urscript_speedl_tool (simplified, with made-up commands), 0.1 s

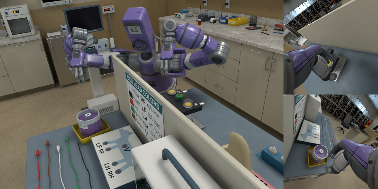R -336 436 1045, 0 100 0, -11 0 -99, 35, tips 15 21 125, 24 72 125, 6 72 126, -10 40 66. L 80 450 1081, 0 100 0, 21 0 98, 44, tips 15 -17 124, 24 -76 125, 6 -76 125, -10 -40 66. Base. Camera 679, -5 47 88, 100 10 0

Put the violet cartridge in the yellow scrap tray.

halt
